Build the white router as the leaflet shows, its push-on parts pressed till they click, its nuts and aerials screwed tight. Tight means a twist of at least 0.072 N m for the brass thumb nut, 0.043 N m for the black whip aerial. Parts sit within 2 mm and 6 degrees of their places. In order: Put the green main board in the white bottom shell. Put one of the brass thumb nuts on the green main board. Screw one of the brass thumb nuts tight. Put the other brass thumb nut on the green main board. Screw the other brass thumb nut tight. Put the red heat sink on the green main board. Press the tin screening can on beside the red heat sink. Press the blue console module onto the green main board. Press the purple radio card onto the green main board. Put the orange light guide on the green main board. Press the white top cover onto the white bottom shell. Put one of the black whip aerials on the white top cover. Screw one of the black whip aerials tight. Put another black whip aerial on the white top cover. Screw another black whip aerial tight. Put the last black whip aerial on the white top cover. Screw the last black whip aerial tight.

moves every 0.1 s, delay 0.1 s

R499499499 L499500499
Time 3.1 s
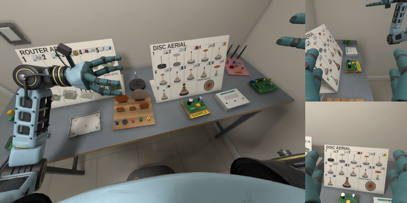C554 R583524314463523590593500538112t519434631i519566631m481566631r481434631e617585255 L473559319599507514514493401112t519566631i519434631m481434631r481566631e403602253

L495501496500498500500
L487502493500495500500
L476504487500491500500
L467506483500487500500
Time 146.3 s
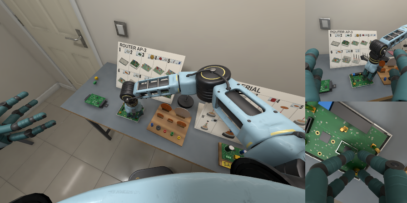C554 R475643330497600508592500538004t519490631i519510631m481510631r481490631e548563312 L416569293560507580580493440112t519566631i519434631m481434631r481566631e421609200

R494500491500423501500
R496500490500423500500
R497500489500423501500
R499500488500423501500
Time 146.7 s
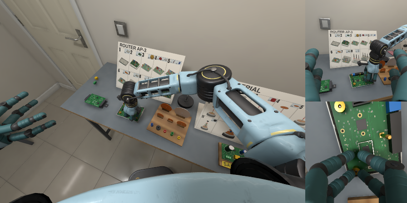C554 R473643328492600503535500594004t519490631i519510631m481510631r481490631e548563312 L416569293560507580580493440112t519566631i519434631m481434631r481566631e421609200

R501502489500427501500
R502503491500446500500
R502505495500468500500
hold
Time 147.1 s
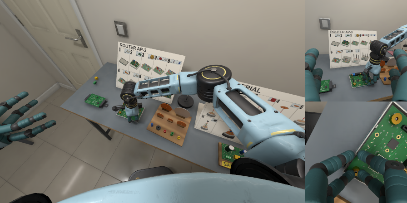C554 R473643324492600497465500594004t519490631i519510631m481510631r481491631e548563312 L416569293560507580580493440112t519566631i519434631m481434631r481566631e421609200

hold
Rr500499500
Rm500499499
hold
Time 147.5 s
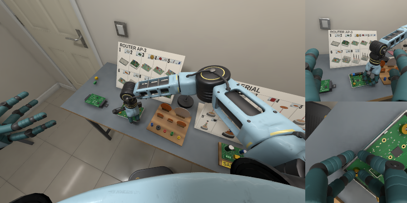C554 R473644324492600496458500591004t519490631i519510631m481510631r481491630e548564312 L416569294560507580580493440112t519566631i519434631m481434631r481566631e421609200

Rr500499501
R502503500500504500500m500499500
R501503503500523500500
R500503507500546500500
R501503510500564501500r500498502
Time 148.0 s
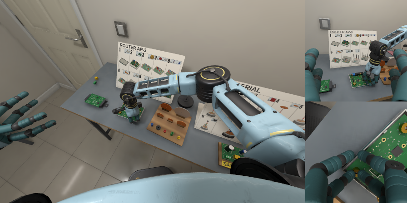C554 R473644325492600497468500595004t519490631i519510631m481510631r481491630e548564312 L416569294560507580580493440112t519566631i519434631m481434631r481566631e421609200

R502503511500573501500e500498500
R504503511501576501500
R506503510501577500500m500499501
R508503509501578500500
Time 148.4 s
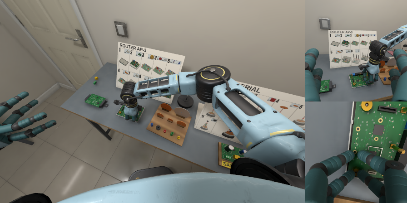C554 R473644328492600503540500591004t519490631i519510631m481510631r481490631e547563313 L416570294560507580580493440112t519566631i519434631m481434631r481566631e421609200

R509503508501578500500
R510503506501578501500
R512503503501578501500
R513503500501578500500r500499501
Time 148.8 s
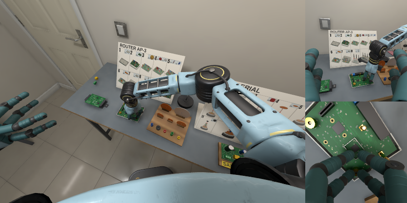C554 R475644331497600508594500533004t519490631i519510631m481509631r481489632e548564312 L416570294560507580580493440112t519566631i519434631m481434631r481566631e421609200

R513503498501579500500
R512503496501579500500
R511503494501578499500m500500499r500501500
R509503492501578499500m500501500r500502499
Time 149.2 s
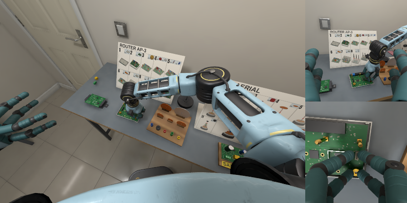C554 R479644330504600507588500453004t519490631i519510631m481509631r481488632e548565312 L416570294560507580580493440112t519566631i519434631m481434631r481566631e421609200

R508503491500574499500t500505500i500496500m500495500r500504499
R505501493500556500500m500496500
R504499496t500505500
R502502498t500501500i500499500m500499500r500504499
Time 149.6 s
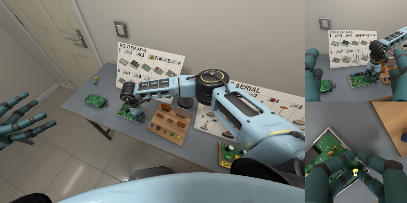C554 R481644328508600503537500407000t519494631i519508631m481508631r481488632e549567312 L416570294560507580580493440112t519566631i519434631m481434631r481566631e421609200

R501505499t500503498i500495497m500494497r500509496
R501508499t500506497i500491496m500491496r500512495
R501510499501504499500t500507497i500490496m500490496r500513495
R501510497501519499500t500503499i500495499m500495499r500505499
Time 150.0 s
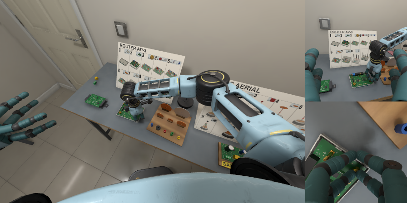C554 R481644328508600502529500404000t519495631i519507630m481507630r481493630e549567312 L416570294560507580580493440112t519566631i519434631m481434631r481566631e421610200

R502510494500537499500
R501511492500551499500t500502499i500496498
R500510491499559499500
R499510491499562498500i500496498
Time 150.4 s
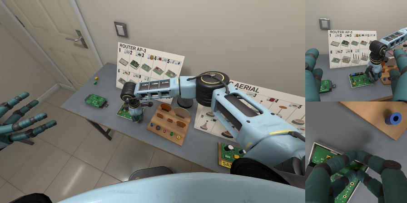C554 R481644327507600500494500400000t519494631i519507631m481507630r481493630e549569312 L416570294560507580580493440112t519566631i519434631m481434631r481566631e421610201

R497510492499563498500e497509497
R496510492499563498500
R495510493499563498500t500502499
R494510494498563499500
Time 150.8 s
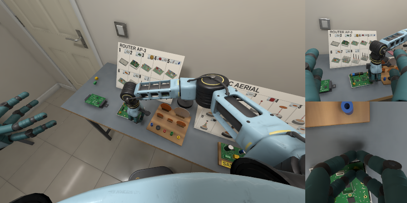C554 R480644324505600495435500424000t519494631i519507631m481506630r481492631e549571312 L416569294560507580580493440112t519566631i519434631m481434631r481566631e420610201

R494511495498560499500i500497498
R497511496498545499500
hold
hold
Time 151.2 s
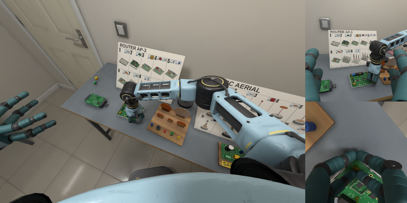C554 R478644323501600493404500471000t519494631i519507630m481506630r481492630e550572311 L416569294560507580580493440112t519566631i519434631m481434631r481566631e421609200

hold
hold
hold
R502507497
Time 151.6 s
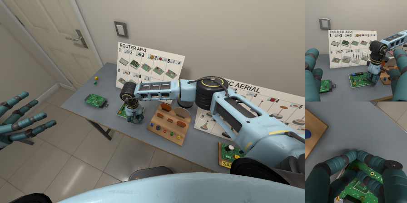C554 R478644323501600494403500477000t519494631i519507630m481506630r481492630e550572311 L416569294560507580580493440112t519566631i519434631m481434631r481566631e421609200

R502501497t500499500i500500499m500499500r500502500
R502489497498501500500t500493500i500505500m500504500r500497500
R502474495499500501500t500491501i500507501m500507501r500494501
R499454486503498505500t500485500i500515501m500515501r500485500
R496439475506495509500i500512501r500487500
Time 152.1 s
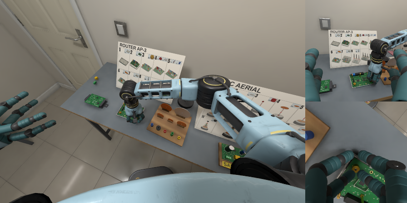C554 R478638321500600493403499476013t519485631i519514631m481513631r481487631e552570311 L416569293560507580580493440112t519566631i519434631m481434631r481566631e421609199

R493433462510491514500r500491500
R491432452512489517500t500497500e523480505
R489435445514487518500i500501500e513516496
R488439443514488517500e499545487
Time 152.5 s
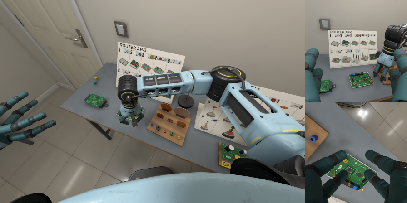C554 R474618308485599505407487465029t519478631i519522631m481522631r481479631e559564313 L416569293560507580580493440112t519566631i519434631m481434631r481566631e421609200

R489446448513490515500e485559481
R490453456511493513500t500501500e476552479
R493463467508496509500e474538482
R495473476505498506500e476525485
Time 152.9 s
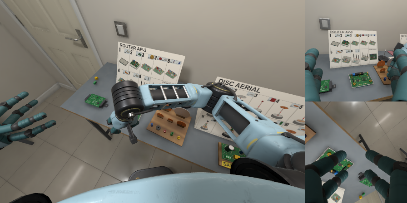C554 R470602294470594514414479454028t519478631i519522631m481522631r481478631e554580308 L416569294560507580580493440112t519566631i519434631m481434631r481566631e421609200

R497484485e484515491
R499492492
hold
hold
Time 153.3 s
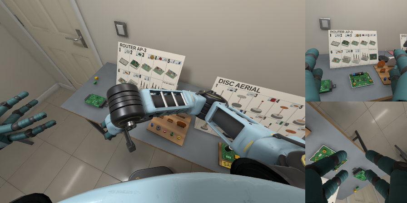C554 R469598291467593516415478453028t519478631i519522631m481522631r481478631e550584305 L416569294560507580580493440112t519566631i519434631m481434631r481566631e421609200

hold
B500499499
B502495492
B506487480
B510477465
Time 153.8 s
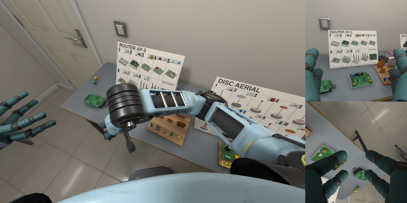C554 R470598291468593516415479453028t519478631i519522631m481522631r481478631e553584306 L416569294560507580580493440112t519566631i519434631m481434631r481566631e422609202

B514468451
B516460439
B518454430
B519451425
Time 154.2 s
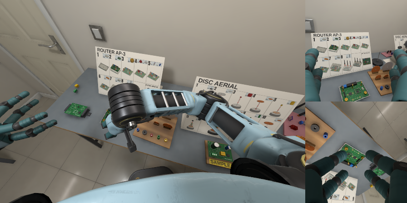C554 R470598291467593516415478453028t519478631i519522631m481522631r481478631e556584305 L417569294560507580580493440112t519566631i519434631m481434631r481566631e423609203

B519450423
B519451425
B518454430
B516459438
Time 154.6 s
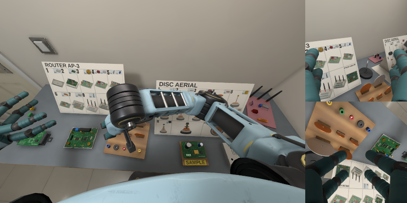C554 R469598290467593516415478453028t519478631i519522631m481522631r481478631e554584305 L416569293560507580580493440112t519566631i519434631m481434631r481566631e422609203

B514466449
B511475462
B506485476
hold
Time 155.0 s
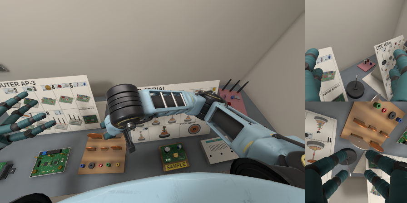C554 R469598290467593516415478453028t519478631i519522631m481522631r481478631e549584304 L416569293560508580580493440112t519566631i519434631m481434631r481566631e420609199

hold
hold
hold
hold
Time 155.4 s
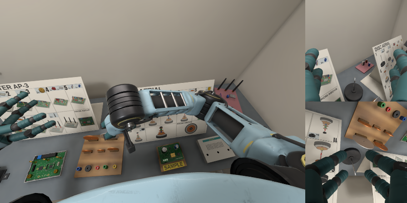C554 R469598291467593516415478453028t519478631i519522631m481522631r481478631e550584306 L416569294560507580580493440112t519566631i519434631m481434631r481566631e421609200

hold
hold
hold
hold
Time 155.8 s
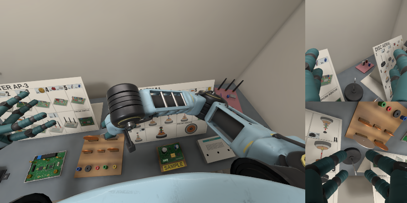C554 R469598291467593516415478453028t519478631i519522631m481522631r481478631e550584305 L416569294560507580580493440112t519566631i519434631m481434631r481566631e421609200

hold
hold
hold
hold
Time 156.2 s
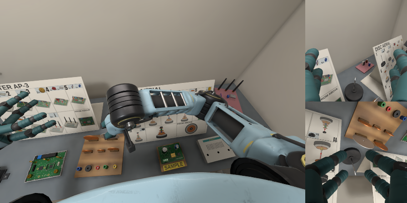C554 R469598291467593516415478453028t519478631i519522631m481522631r481478631e550584305 L416569294560507580580493440112t519566631i519434631m481434631r481566631e421609200

hold
R501482499e491496500
R501464499e481492501
R501449501
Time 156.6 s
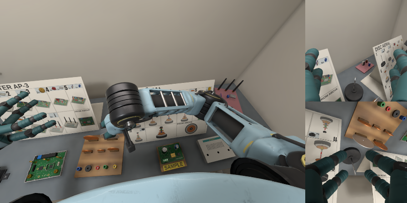C554 R469594291467593516415478453028t519478631i519522631m481522631r481478631e548583305 L416569294560507580580493440112t519566631i519434631m481434631r481566631e421609200

R501458501500499500500
hold
hold
hold
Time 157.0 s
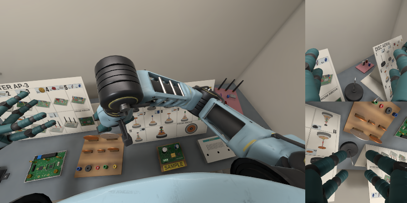C554 R469584291467593516415478452028t519478631i519522631m481522631r481478631e543579306 L416569294560507580580493440112t519566631i519434631m481434631r481566631e421609200

hold
hold
hold
R502483501503494500500e499484506
R505465505506489500500e504466514
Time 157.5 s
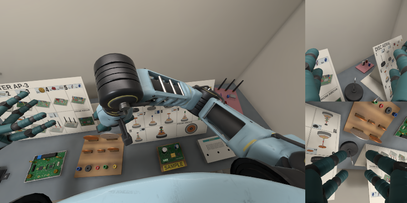C554 R469583291467593516415478451028t519478631i519522631m481522631r481478631e543578307 L416569294560507580580493440112t519566631i519434631m481434631r481566631e421609200

R512450519512489505500e524447522
R521445534516493511500e551438523
R531456551521499515500e578447517
R542471563524504514500e586467505
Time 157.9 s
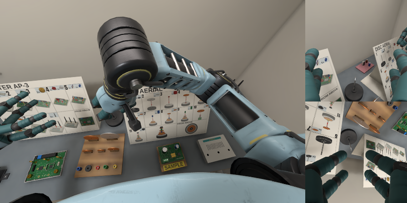C554 R474568300458587526422480441028t519478631i519522631m481522631r481478631e555562313 L416569294560507580580493440112t519566631i519434631m481434631r481566631e421609200

R554486564524504507500
R564494559522502497500
R574498549519500489500
R581499539516499483500
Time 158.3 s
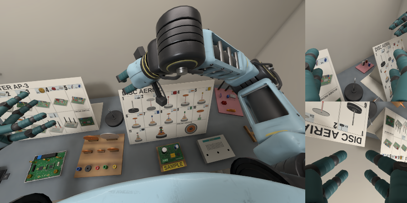C554 R491564320456577547421492439028t519478631i519522631m481522631r481478631e580558310 L416569293560507580580493440112t519566631i519434631m481434631r481566631e421609200

R587500530514498480500
R590500524512498478500
R591500520510498476500
R591500519508498475500
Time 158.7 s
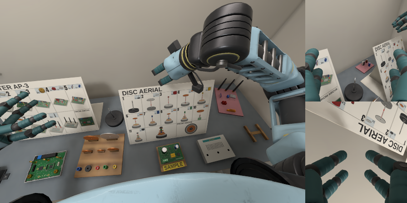C554 R518564329471577557424518438028t519478631i519522631m481522631r481478631e602557298 L416569293560507580580493440112t519566631i519434631m481434631r481566631e421609200

R590500519507498474500
R590500519506498473500
R590500519505498473500
R591500518503497473500
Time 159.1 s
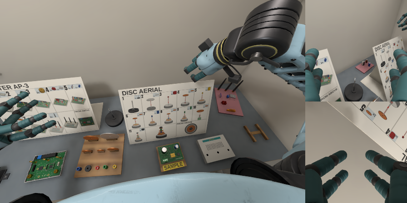C554 R546564336490578562434542438028t519478631i519522631m481522631r481478631e618553280 L416569294560507580580493440112t519566631i519434631m481434631r481566631e420609200

R591500518502497473500
R591500519500497473500
R591499519499497474500
R591500519498497475500
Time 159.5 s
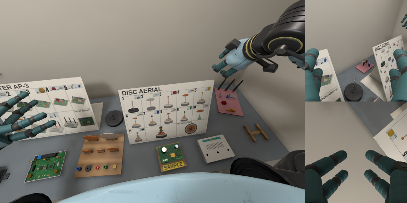C554 R574564342509577563450559436028t519478631i519522631m481522631r481478631e625548262 L416569294560507580580493440112t519566631i519434631m481434631r481566631e420609200

R591501519498497476500
R590503519497497477500
R588513519494497480500e501492480
R583525518490497483500e501498489
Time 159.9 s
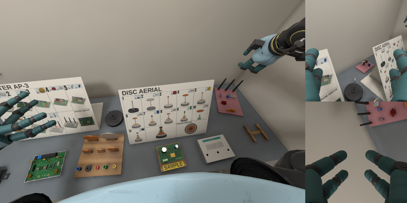C554 R602565348525575561468566432028t519478631i519522631m481522631r481478631e626543251 L416569294560507580580493440112t519566631i519434631m481434631r481566631e420609200

R568547515485496489500
R551565512481495495500
R531580508477494501500
R516588505474493505500
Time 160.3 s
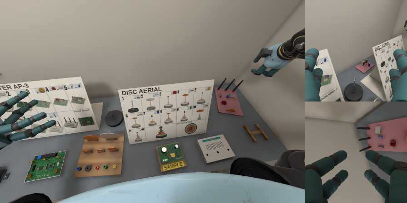C554 R621582352528583549477555420028t519478631i519522631m481522631r481478631e626545252 L416569294560507580580493440112t519566631i519434631m481434631r481566631e420609200

R507592502469494506500
R502594502465496506500
R499592501464497503500
R497589501466498501500
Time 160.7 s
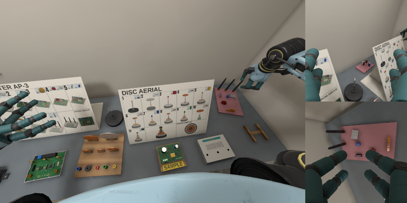C554 R623610353520596519479524405028t519478631i519522631m481522631r481478631e624554267 L416569294560507580580493440112t519566631i519434631m481434631r481566631e420609200

R496578500474499500500
R495565498483500500500
R496547497491500499500
R497531497
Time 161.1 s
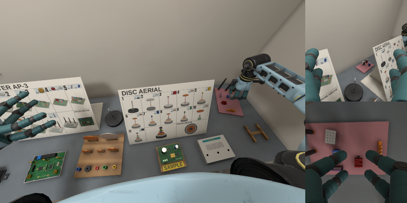C554 R623631352519598497480501402028t519478631i519522631m481522631r481478631e617565278 L416569293560507580580493440112t519566631i519434631m481434631r481566631e420609199

R498518498
hold
hold
hold
